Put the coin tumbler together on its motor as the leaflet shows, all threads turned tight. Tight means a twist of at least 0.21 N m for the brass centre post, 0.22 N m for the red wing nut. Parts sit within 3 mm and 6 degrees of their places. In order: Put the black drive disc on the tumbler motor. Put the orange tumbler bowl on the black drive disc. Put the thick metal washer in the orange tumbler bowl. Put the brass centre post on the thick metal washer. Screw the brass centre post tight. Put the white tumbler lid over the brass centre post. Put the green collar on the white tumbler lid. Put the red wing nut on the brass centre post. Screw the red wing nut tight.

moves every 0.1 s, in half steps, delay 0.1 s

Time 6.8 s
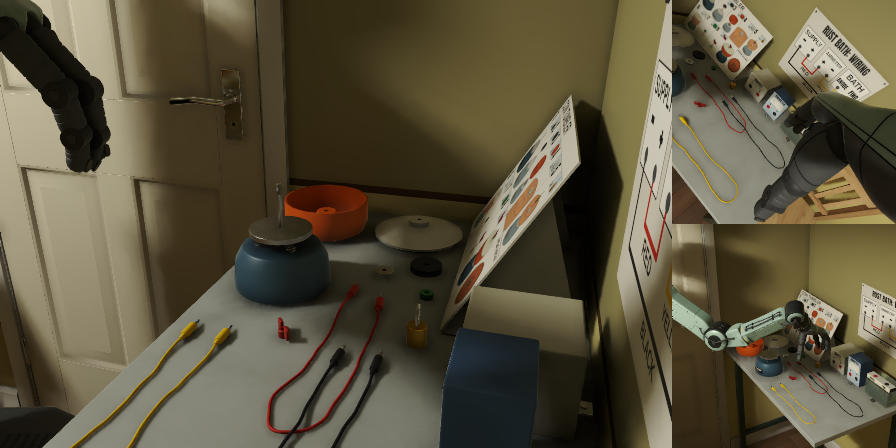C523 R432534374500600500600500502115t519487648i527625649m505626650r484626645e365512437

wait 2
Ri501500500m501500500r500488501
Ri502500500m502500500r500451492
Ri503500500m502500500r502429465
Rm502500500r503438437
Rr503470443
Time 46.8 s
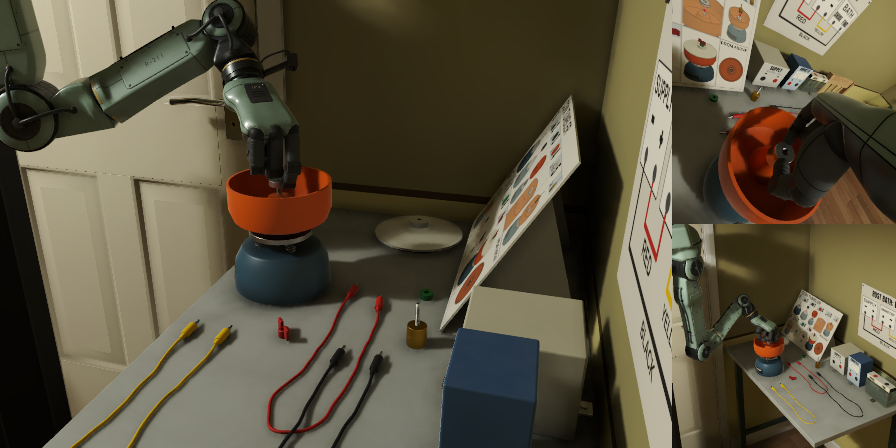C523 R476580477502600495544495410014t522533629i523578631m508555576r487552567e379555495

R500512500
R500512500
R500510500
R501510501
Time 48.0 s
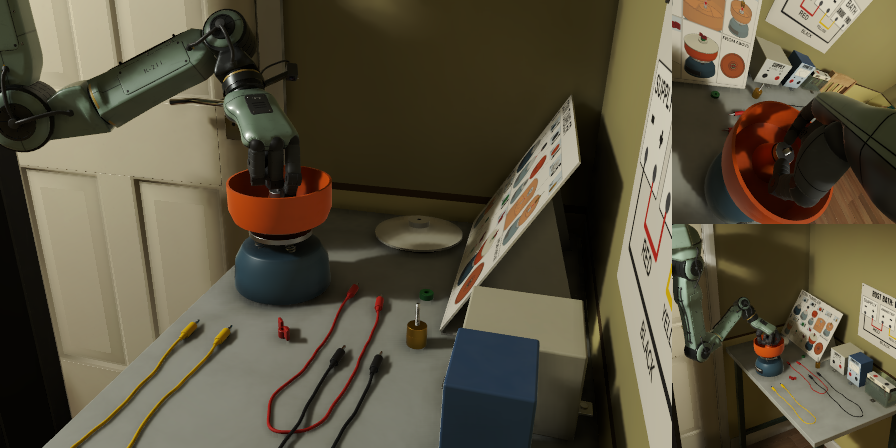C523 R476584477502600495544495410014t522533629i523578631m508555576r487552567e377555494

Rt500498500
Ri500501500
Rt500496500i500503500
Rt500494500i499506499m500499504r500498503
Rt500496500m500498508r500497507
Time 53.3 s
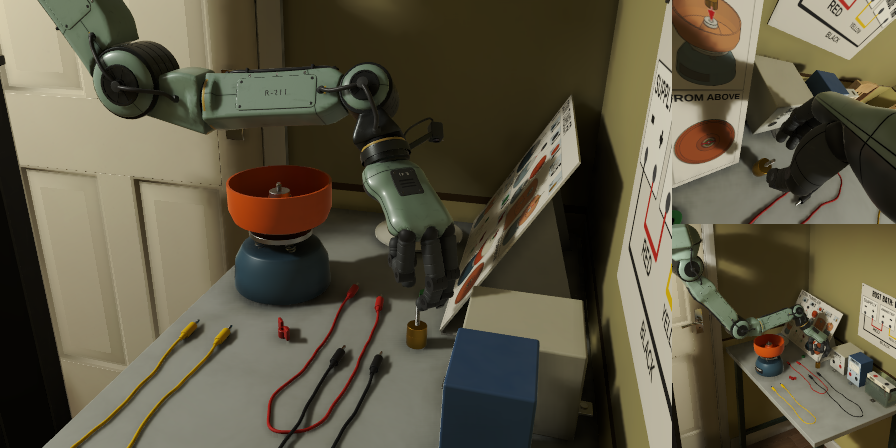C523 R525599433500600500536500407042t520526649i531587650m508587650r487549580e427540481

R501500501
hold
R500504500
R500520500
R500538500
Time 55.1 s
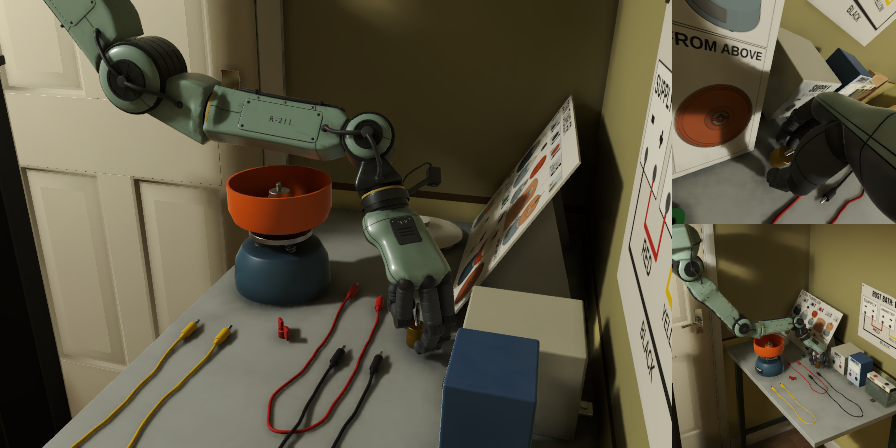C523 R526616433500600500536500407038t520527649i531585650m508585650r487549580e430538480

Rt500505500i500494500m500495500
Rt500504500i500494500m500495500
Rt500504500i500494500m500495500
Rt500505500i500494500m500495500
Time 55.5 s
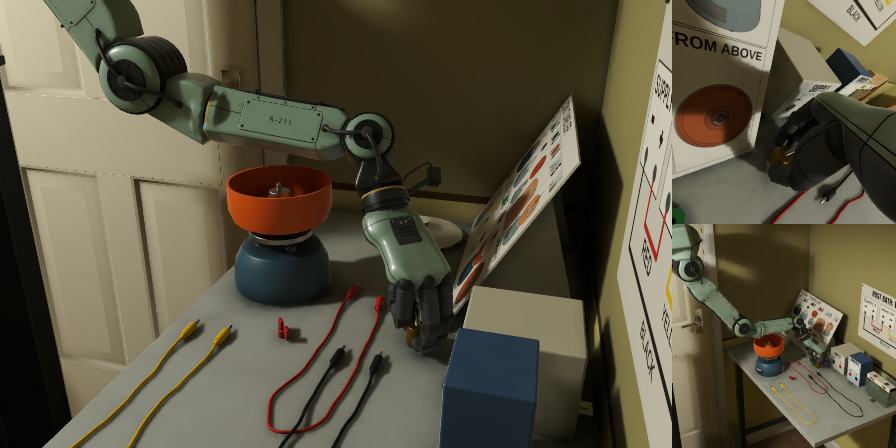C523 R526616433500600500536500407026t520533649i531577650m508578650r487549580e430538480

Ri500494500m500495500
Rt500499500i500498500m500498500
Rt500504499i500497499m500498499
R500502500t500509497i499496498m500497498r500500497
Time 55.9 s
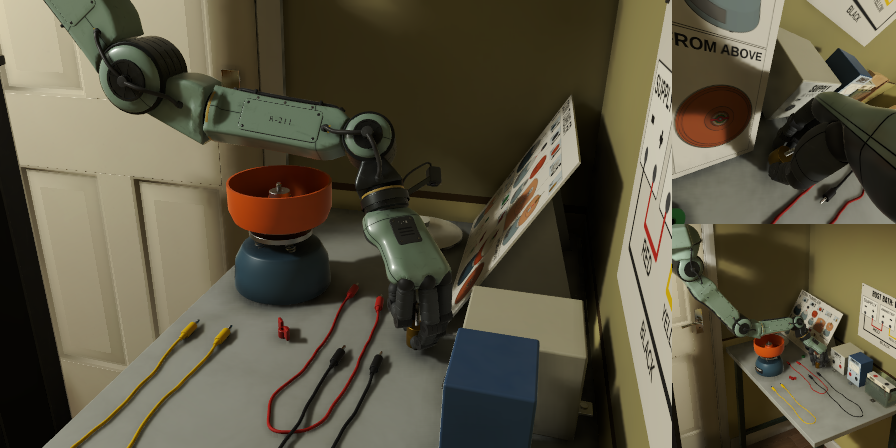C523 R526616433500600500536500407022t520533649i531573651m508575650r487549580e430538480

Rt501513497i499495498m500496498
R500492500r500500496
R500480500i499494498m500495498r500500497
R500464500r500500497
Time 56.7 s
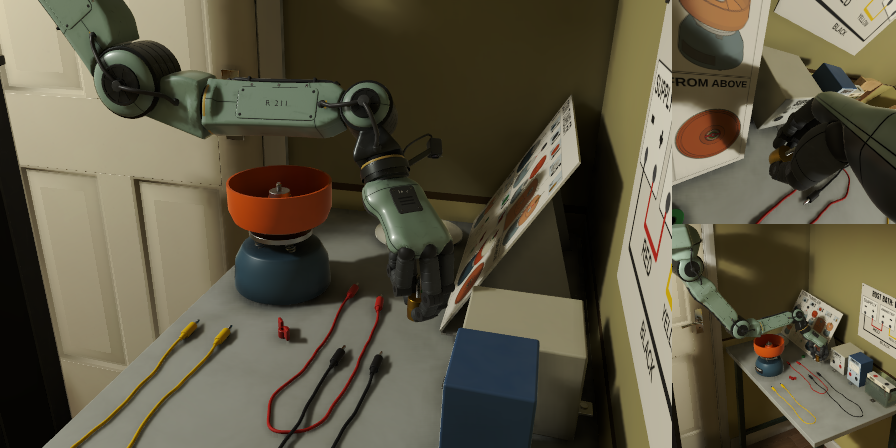C523 R526603434500600500536500407019t520535649i531573650m508575650r487549573e427539481

R490416508500492500500r500501497
R486420512501484501500
R485428513501472501500r500501497
R481440518501464501500
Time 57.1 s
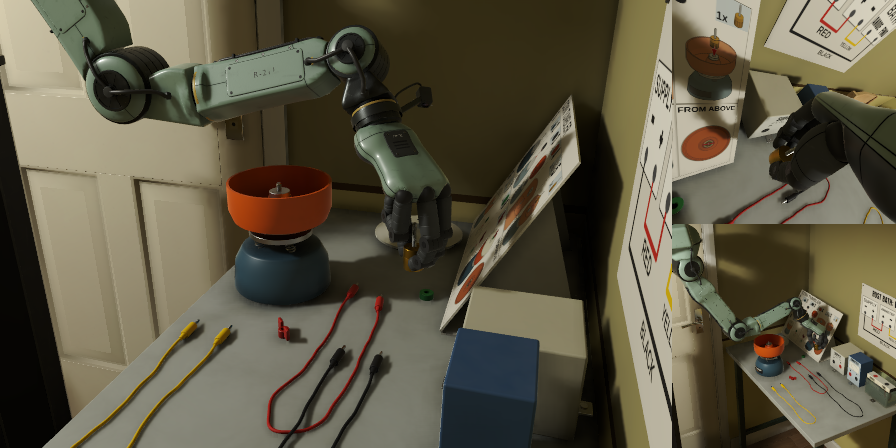C523 R523586436501600500545500410019t520535649i531573650m508575650r487550569e424542482

R477444522500462500500
R471450525499462501500
R467454530500462503500
R463460534501462501500
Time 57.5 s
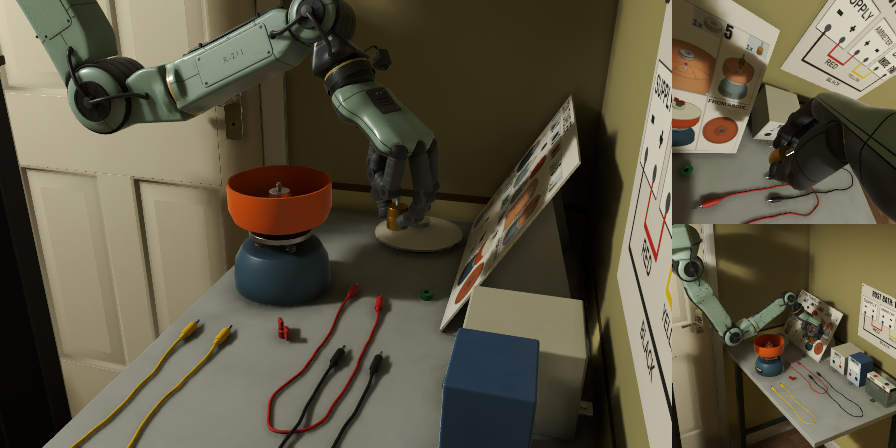C523 R518574441500600499568499427019t520535649i531573650m508575650r487551568e416545482

R458468537501462501500
R455476540500462500500
R455484543501462501500
R454490545501462501500
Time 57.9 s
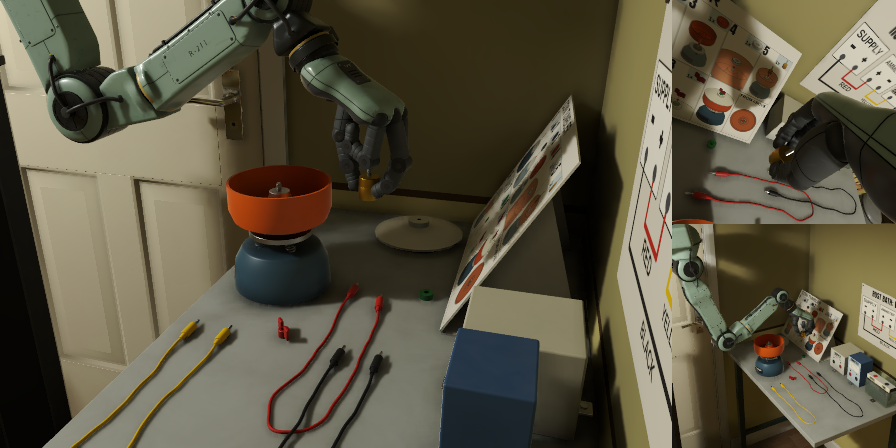C523 R508567449501600499586499449019t520535649i531573650m508575650r487551568e408549483

R452496543501462501500
R451500545501462501500
R451502545501462501500
R451502545501466501500
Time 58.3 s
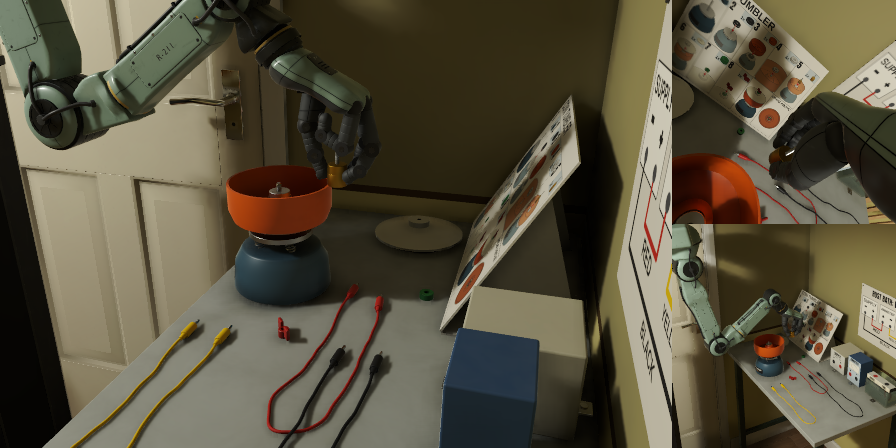C523 R498566459501600499597499476019t520535649i531573650m508575650r487551568e398552486

R450504549503474500500
R448506550501484501500
R447506549
R452508543501498501500
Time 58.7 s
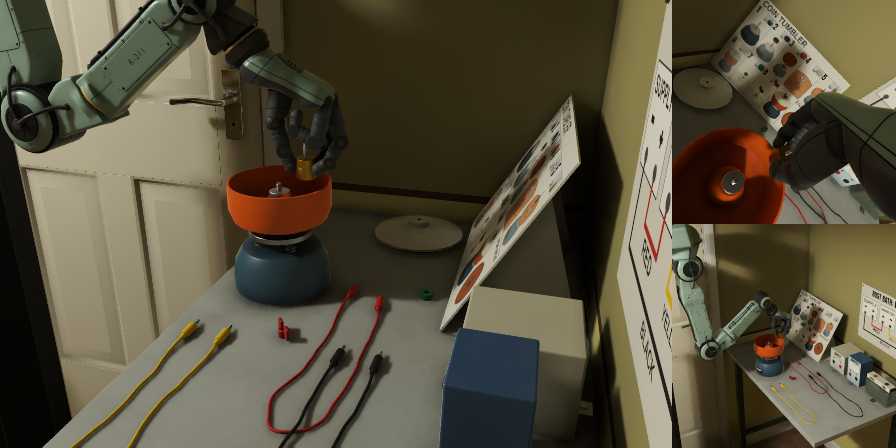C523 R486567469501600499600499493019t520535649i531573650m508575650r487551568e387555489

R461510537
R470512530
R480512519t502511497r500501500
R488510510
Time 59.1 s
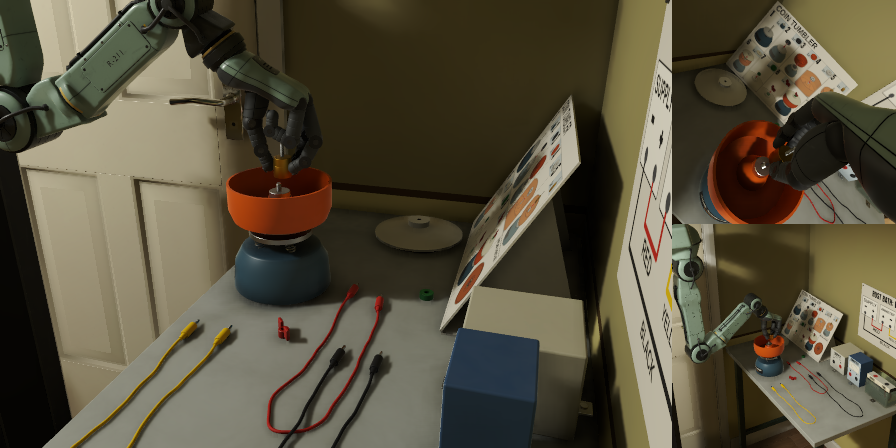C523 R478570477500600499600500493019t520535649i531573650m508575650r487551568e376555493

R496504504
R499502501
hold
hold
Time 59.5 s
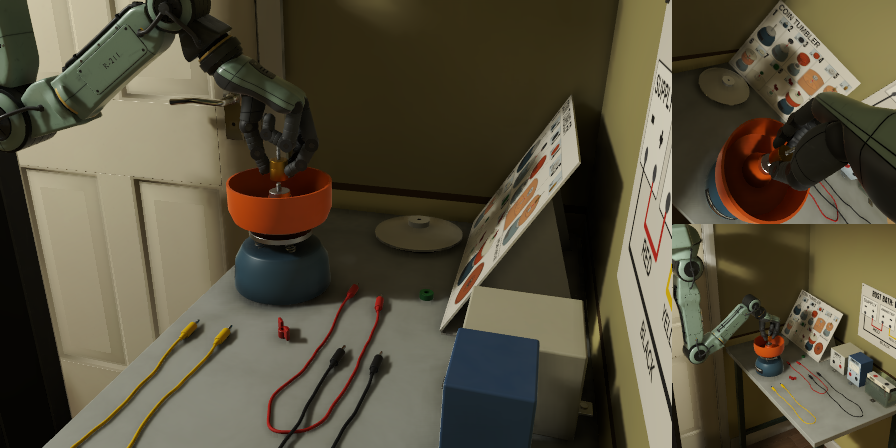C523 R477571478500600500600500493019t520536649i531573650m508575650r487552568e374555494

R499500499
R497504500
R499506501
R500508500
R500508500
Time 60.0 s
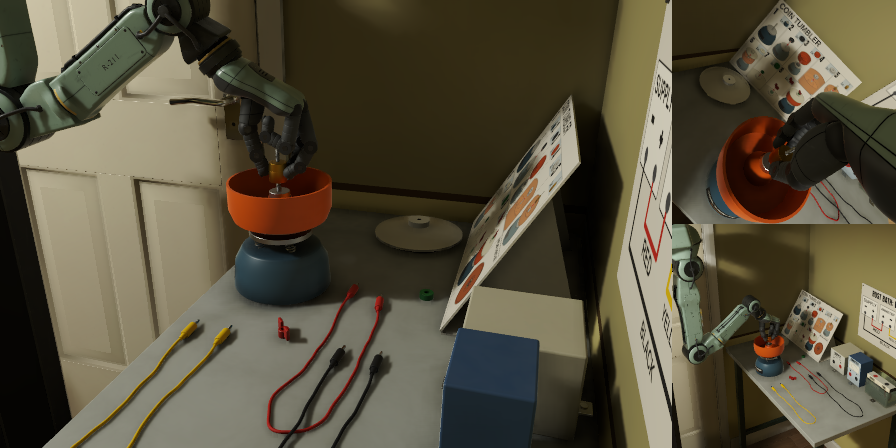C523 R476572478500600500600500493019t520536649i531573650m508575650r487552568e373555494

R500508500
R500506500
R500506500
R500506500
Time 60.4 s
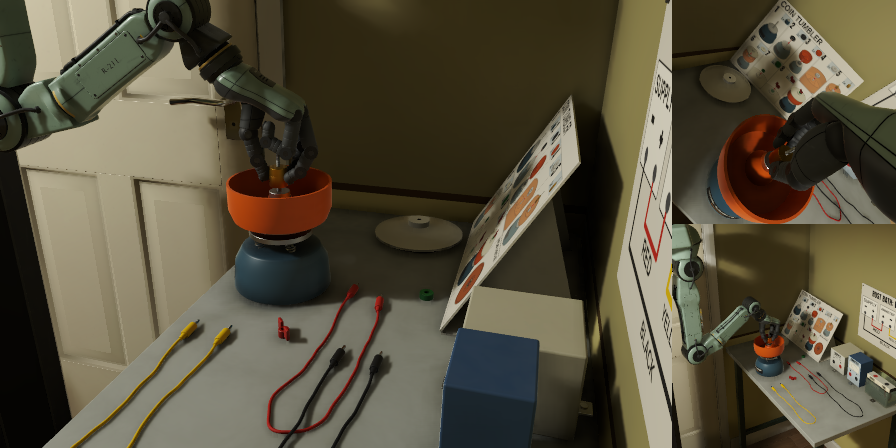C523 R477574478500600500600500493019t520536649i531573650m508575650r487552568e372555494

hold
hold
R500500500500528500500
R500500500500556500500
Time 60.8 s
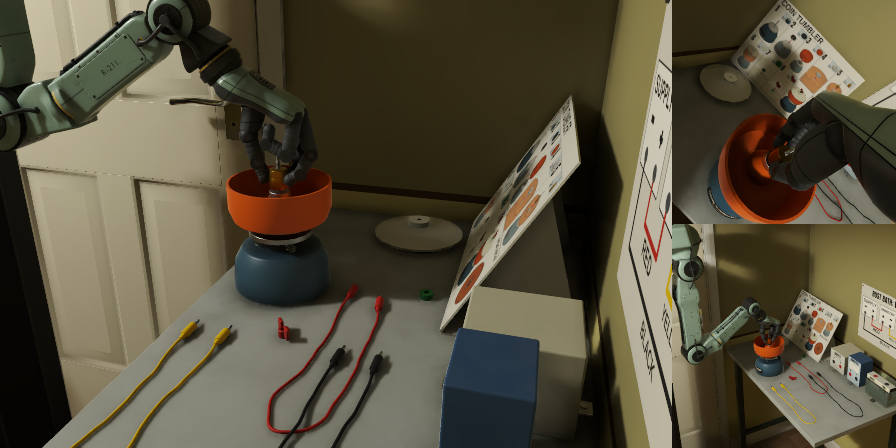C523 R477574478500600500600500493019t520535649i531573650m508575649r487552568e372555494

R500500500500564500500
R500500500500564500500
R500500500500566500500
R500500500500568500500
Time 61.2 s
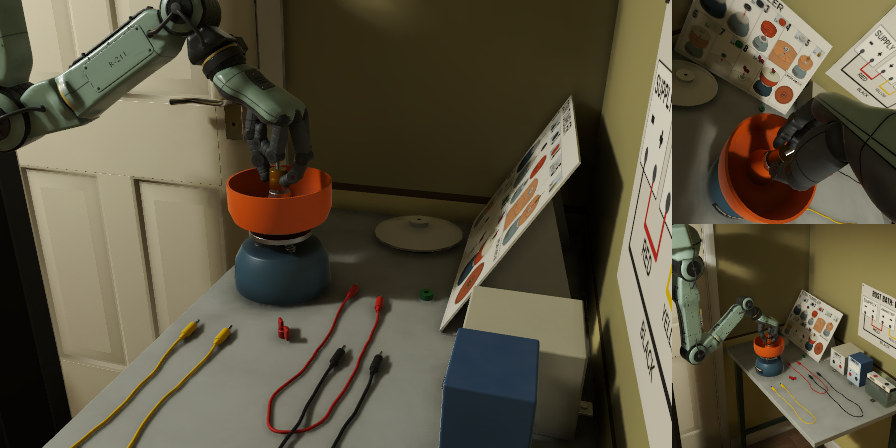C523 R477575478500600500587500450019t520536649i531573650m508575649r487552568e371555494

R500500500500572500500
R500500500500580500500
R500500500500574503500t501508498i499496499m500497499
R500500500500542503500t500502500i500499500m500499500
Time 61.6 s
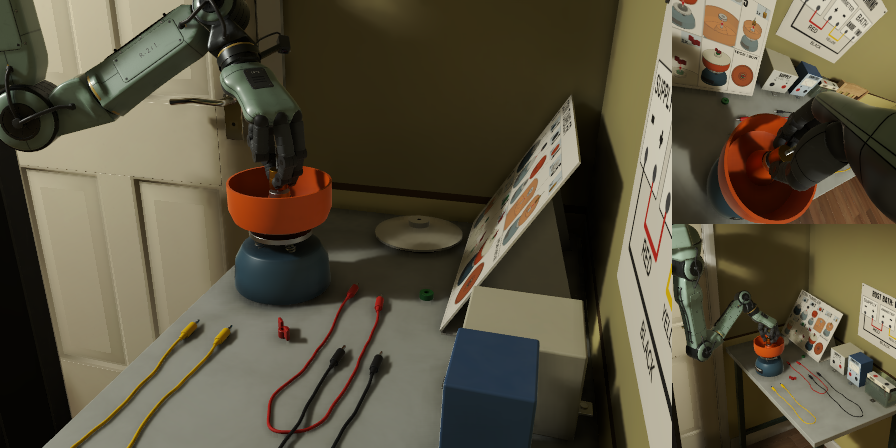C523 R477575478501600500546500411019t520536649i531573650m508575649r487552568e381555495

R500500500501502501500t500499500i500501500m500501500
R499500499500458500500
R499500499500428500500t501499500i500501500m500501500
R500500500500420500500t500499500i500501500m500501500
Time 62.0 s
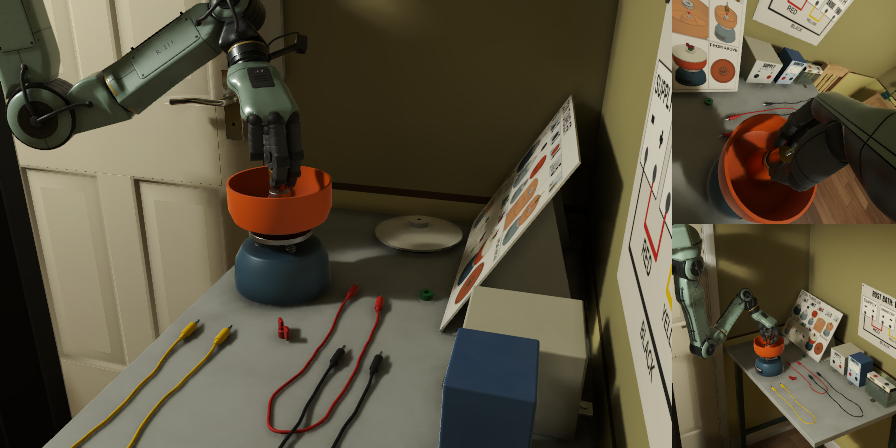C523 R477575478500600500542500409022t520534649i531575650m508576650r487552568e383555495

R500500500500424500500t500497500i500503500m500504500
R500500500500428497500i500504500
R500498500500432497500i500503500
R500498500501434499500t499500500i500503500r500498505
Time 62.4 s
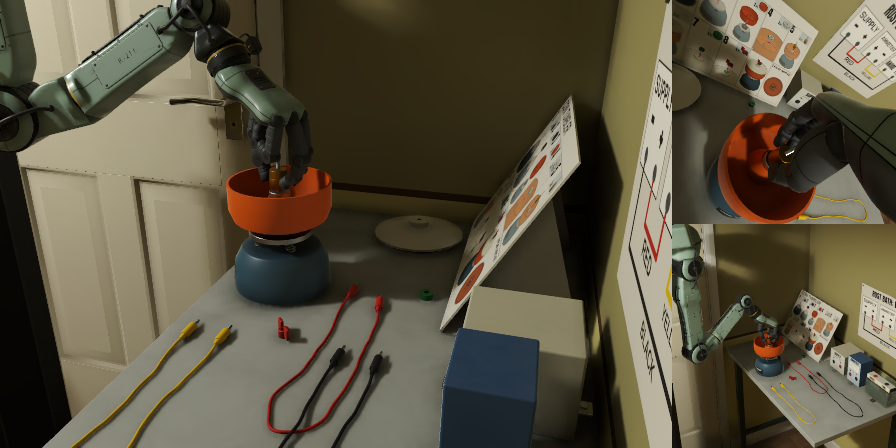C523 R477575478499600500585501447028t520531649i531578650m508579650r487552568e372555494

R501498499501434499500r500499506
R501500499501434499500r500499506
R500500500501434499500r500499506
R500500500501434499500r500499505
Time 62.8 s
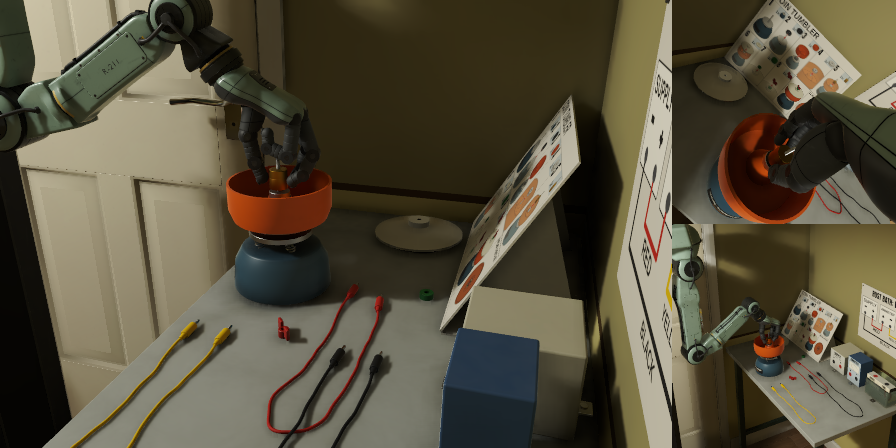C523 R477575478499600500600501495030t520531649i531580650m508580650r487550573e372555494

R501500499500430500500r500498505
R501498499500424500500r500499503
R500500500501418501500t500504500i500495500m500497500
R500500500501412501500t500506500i500494500m500495500
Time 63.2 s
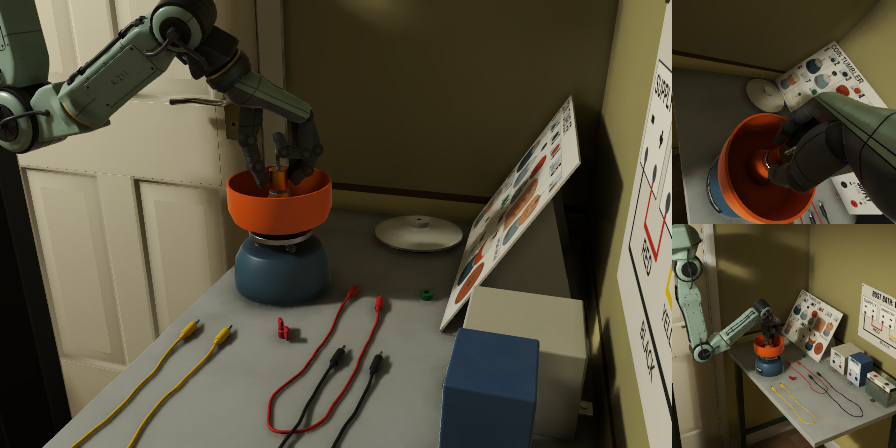C523 R477575478500600500588500547030t519531649i531581650m508580650r487548579e382555490

R501498499501426501500i500493500
R501498499501462501500t500500499i500493500m500495500
Ri500498499m500495500
Rt499500499m500495500
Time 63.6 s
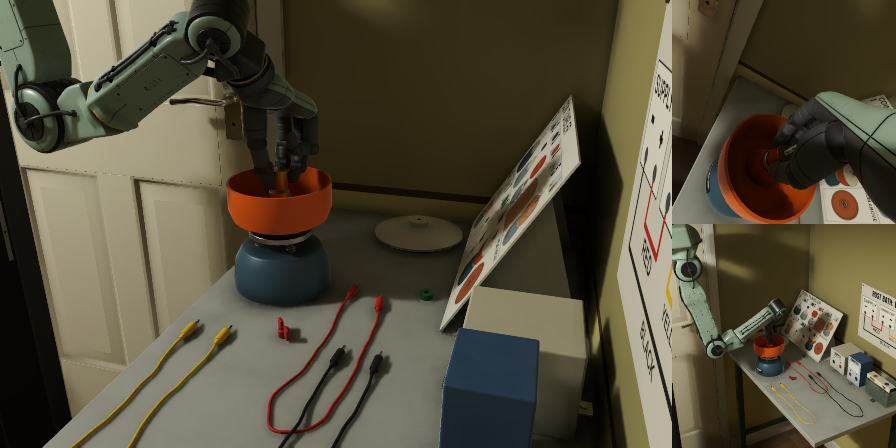C523 R477575477501600500554500584022t520534649i532575651m508575650r487548580e394553484

Rt500506499i499496498m500500499
R500500500500518500500t501511498i499494499m500499498r500500497
R500500500500556500500r500500496
R500500500500582500500m499498499
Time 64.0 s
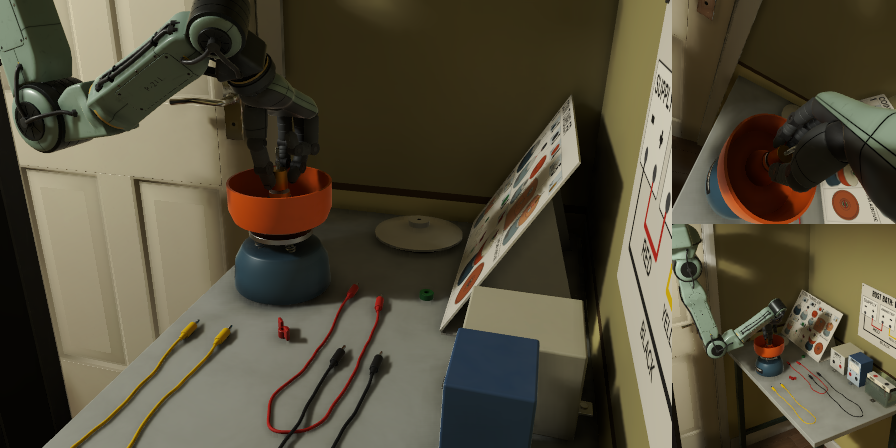C523 R477575478500600500559500581021t520534648i531573650m508574650r487548579e393553484

R499500501500586500500t502510498m499497499r500500496
R500500500499582499500t502511498i498494498
R500500500499574499500t503511498m500496499r500500497
R500500500499570499500r500501497
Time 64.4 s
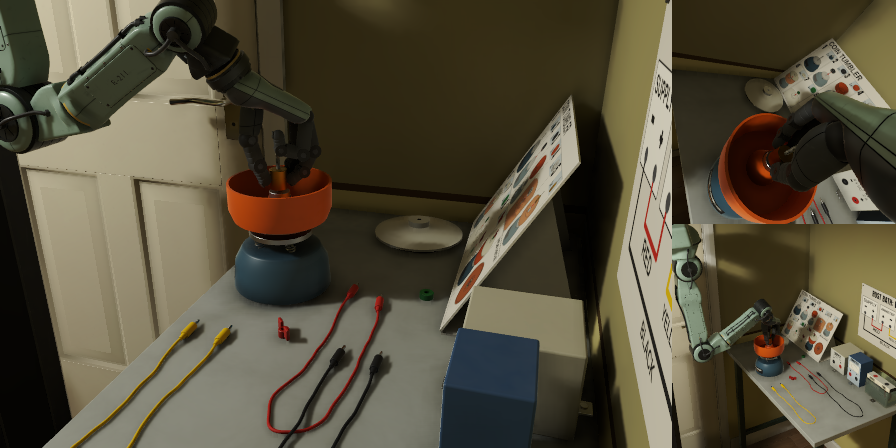C523 R477575478499600501595500531019t518535648i531573650m508574649r487549574e379555492

R500500500499568499500t504511497r500501497
R501500501499566499500i499493498r500501497
R501498501499566499500
R500498500500566500500r500501497
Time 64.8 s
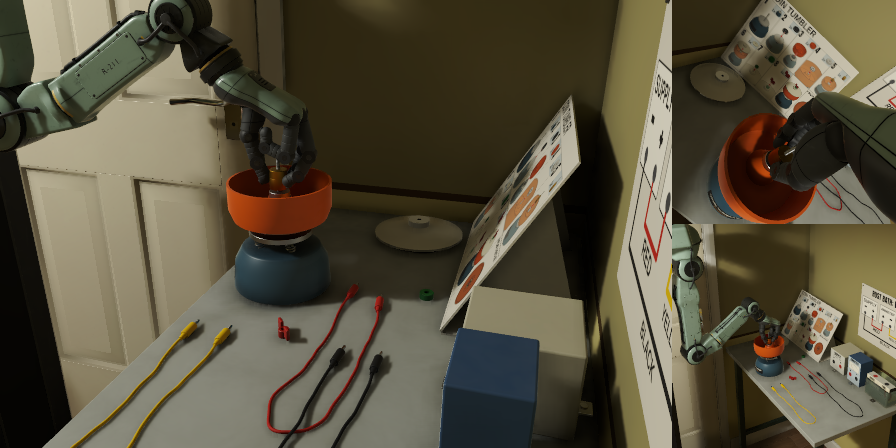C523 R477575478500600501598500479019t519535648i531573650m508574649r487550570e371555495

R501500501500566500500
R501500501499568501500
R501498501499572501500r500501499
R501500501499578501500
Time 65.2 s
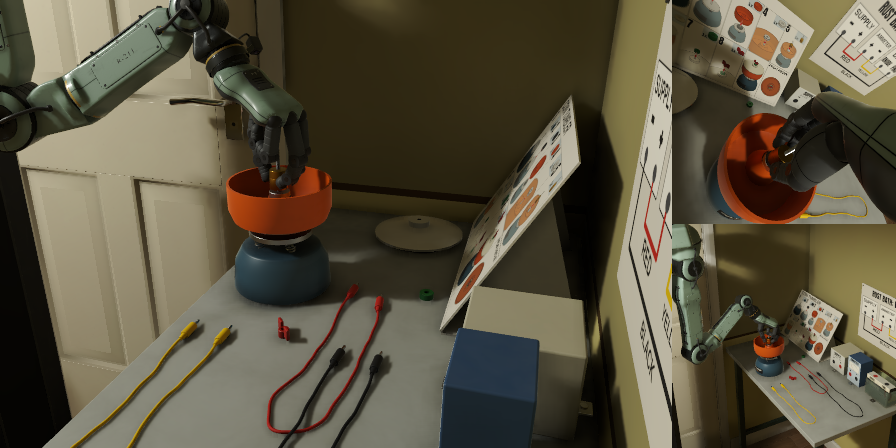C523 R477575477501600500575500434019t519535648i531573650m508573649r487550568e374555494

R501500501501582501500t503510498i499494498
R501498501501558501500t501505499i499497499m500499499
R501498501500520503500t500499500i500501500m500501500r500499500
R501498501500474503500
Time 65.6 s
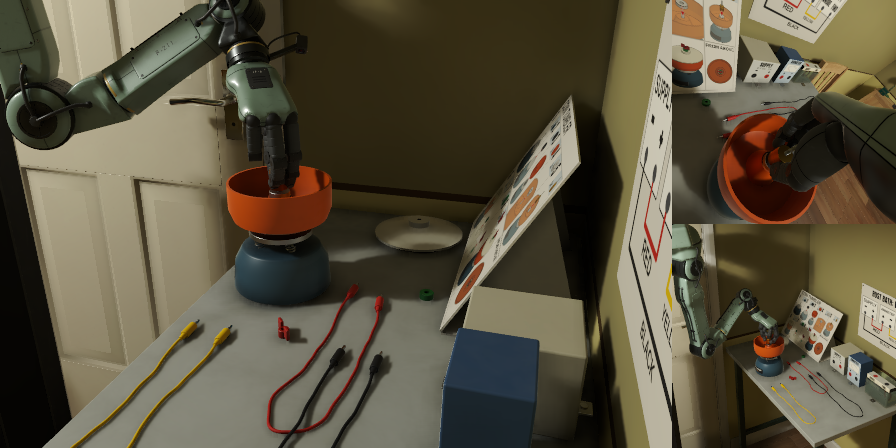C523 R477575477501600500530500405019t519535648i531573650m508574649r487551567e385555495

R501498501500436503500t501499500i500501500m500501500
R500500500499422501500i500501500
R499500501500424500500t500498500i500502500m500501500
R499500501501428499500t500496500i500504500m500504500
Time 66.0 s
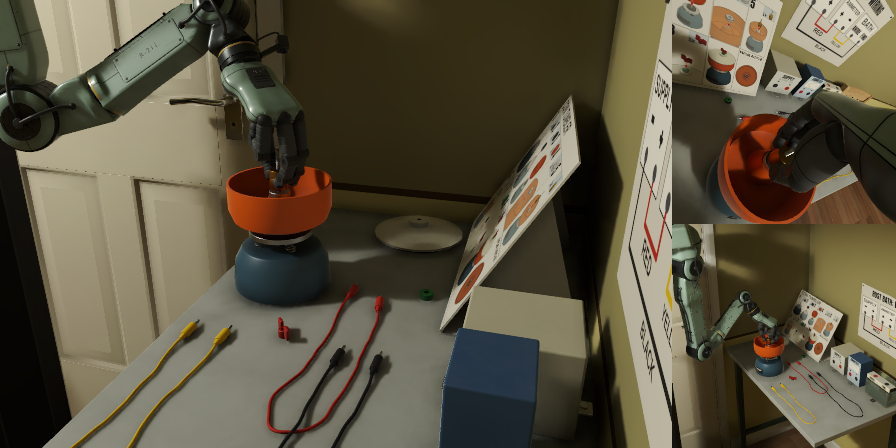C523 R477574477499600500563500422023t519533649i531574650m508575650r487550567e378555494

R500500500501430499500m500505500
R500502500501432499500t500498500r500500501
R500500500501434499500t500501500i500504500r500499506
R499500499500434500500t500502500i500503500r500498509
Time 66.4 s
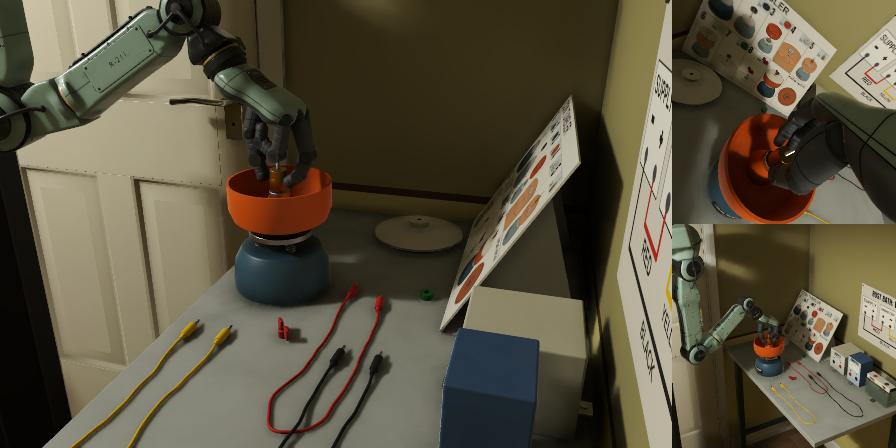C523 R477574478499600500594501465031t519529649i531578650m508580650r487550567e371555494

R499500499500434500500r500498509
R501500499501436499500r500499506
R501502499500432500500r500500504
R500502500501426501500
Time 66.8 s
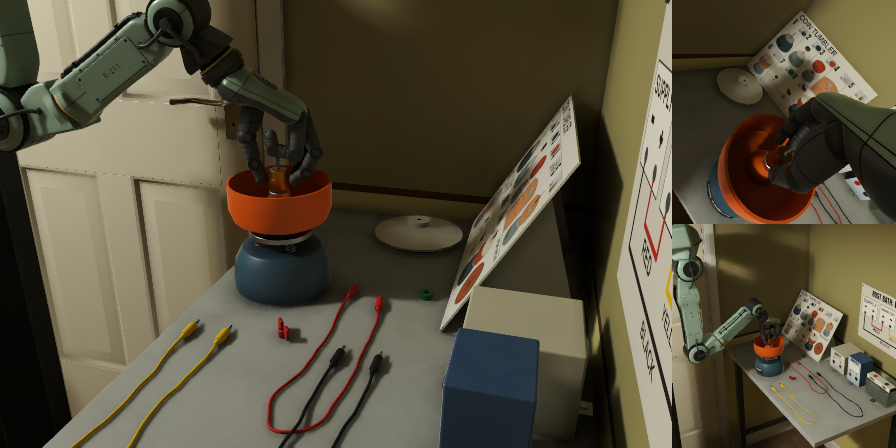C523 R477574478500600500599500515031t519531649i531581650m508581650r487548577e375555494

R500500500501422501500t500502500i499496499m500498500
R500500500501414501500t500505500i499493499m500495500r500500501
R500500500501416501500i500494500
R501498499501446501500t500499500i500496500m500495500
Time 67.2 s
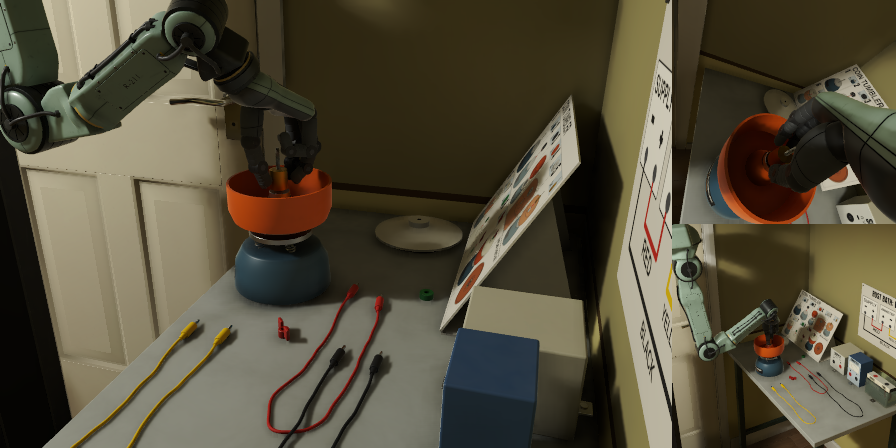C523 R477575478501600500573500569027t519532649i531578650m508579650r487548579e388554487

Rt500499500i500496500m500495500
Ri500499500m500495500
Rm500495500
R499500499499506501500t500503500i500499500m501500500
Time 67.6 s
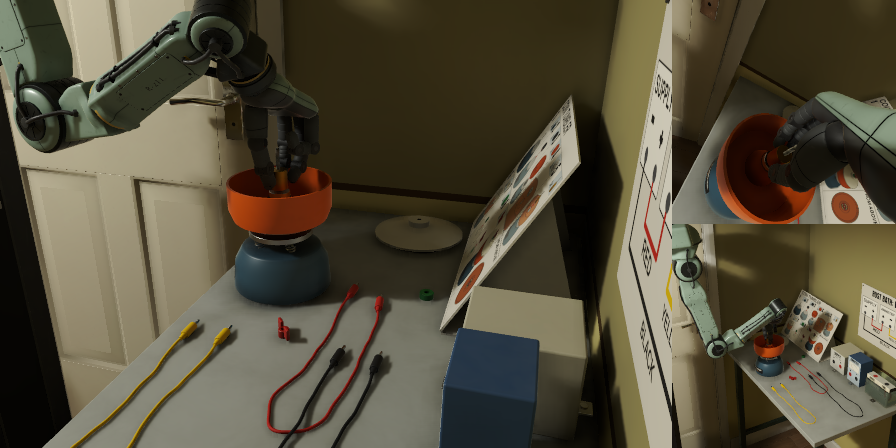C523 R477574478501600500554499584023t519532649i531574650m508573650r487548580e394553484

R499502499499540501500t501507499i499496499m500499499r500500499
R497502500500576500500t501511498i499494499m500497498r500500496
R496498502501586499500t501511497i499494498m499495498
R497498503500584500500r500500496
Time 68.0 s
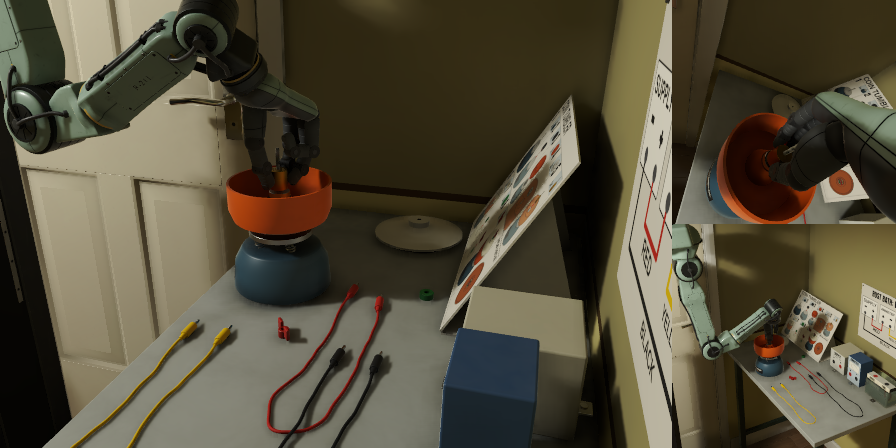C523 R477575477499600500576500564020t519534649i531574650m508573650r487548579e387554487

R499500501499580499500t503511498i499493498m500493498r500500497
R499498501499572499500r500500497
R499498501499568499500r500500497
R499498501499566499500r500501497
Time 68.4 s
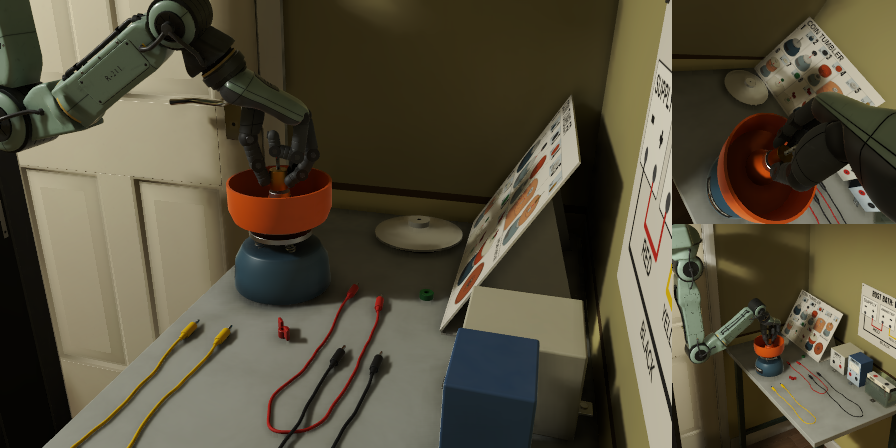C523 R477575477499600500600501510019t518534649i531573650m508572650r487548574e375555494

R497498503499566499500
R500498503499566499500r500501497
R500498503500568500500
R500498503500570500500t504511497r500501497
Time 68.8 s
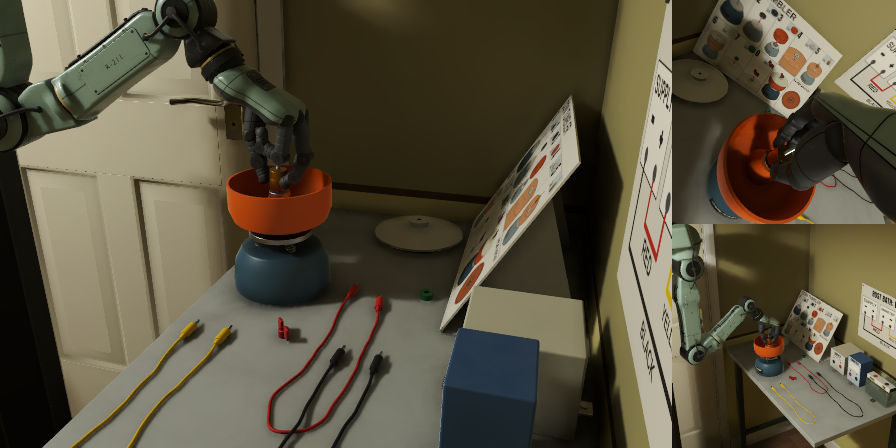C523 R477575477500600500592500460019t518535649i531573650m508572650r487549571e371555494

R500498503500570500500
R500498503500574500500
R502498504499582501500r500502499
R502498504499572501500t502507499i499496499m500496499r500501500
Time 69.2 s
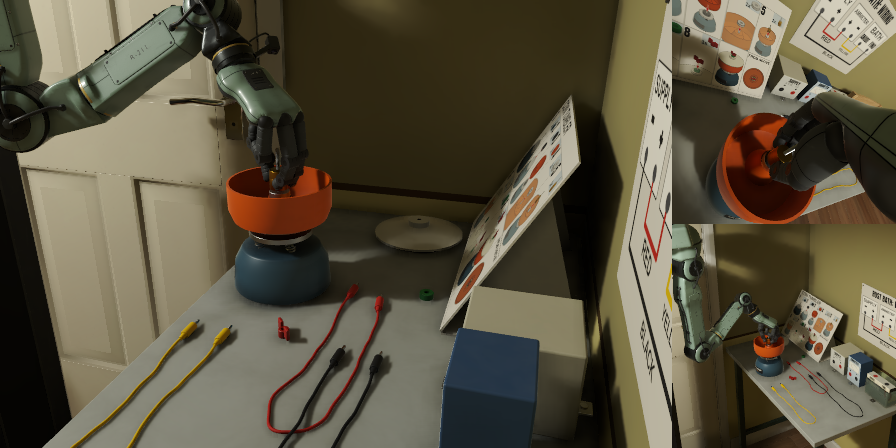C523 R476575477500600501558500418019t519535649i531573650m508572650r487550568e378555494

R503498503499536501500t500501500i500499500m500499500r500499500
R503498503501494501500t500499500i500501500m500501500r500499501
R502498504501452501500
R501498501500424500500t501499500i500501500m500501500
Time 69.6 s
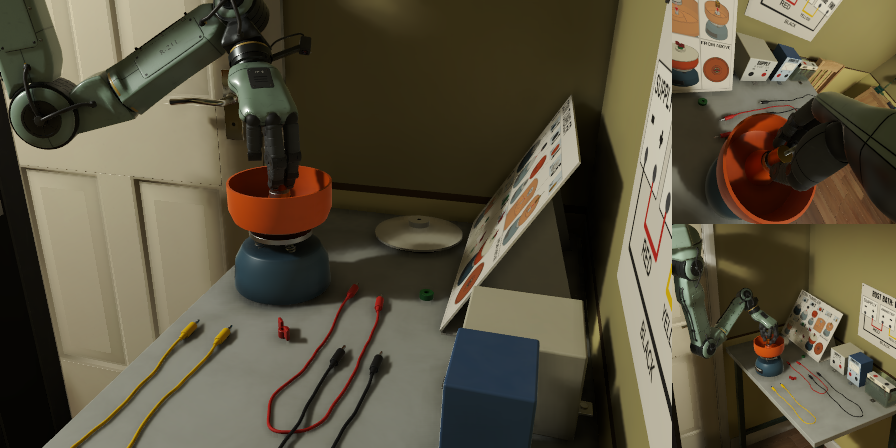C523 R476575477500600500533500406021t518533649i531574651m508573651r487550568e385555495

R501498501500422500500t500499500i500501500
R500500503500426500500t500496499i500504499m500504499
R499500501501428499500t500495499i500507499m500508498r500499504
R500500500501432499500t500497500i500505500m500508498r500499506
